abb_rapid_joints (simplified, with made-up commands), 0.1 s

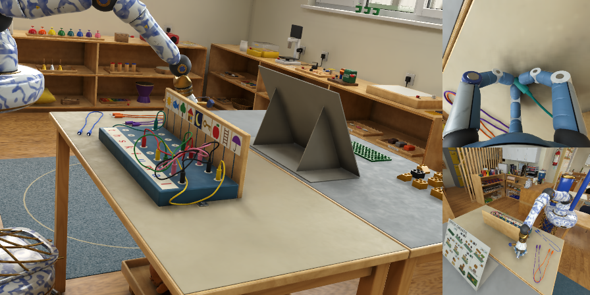R joints 45 68 16 68 -11 30 153, 601 -350 742, 30 -3 -95, -95 9 -30, 10, tips 0 -13 130, 12 7 131, -12 5 130. Torso joints 527. Base. Camera -654 -1544 1244, 73 61 -30, 66 -74 12
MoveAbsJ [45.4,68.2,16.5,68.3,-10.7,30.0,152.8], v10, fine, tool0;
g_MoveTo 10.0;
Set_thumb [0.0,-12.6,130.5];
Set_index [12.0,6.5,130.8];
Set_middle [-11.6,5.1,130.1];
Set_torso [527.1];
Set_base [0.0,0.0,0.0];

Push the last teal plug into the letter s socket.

MoveAbsJ [45.4,68.1,16.4,68.4,-10.7,30.0,152.8], v10, fine, tool0;
g_MoveTo 0.0;
Set_thumb [0.0,-9.3,128.6];
Set_index [5.0,2.5,126.8];
Set_middle [-4.7,3.4,127.2];
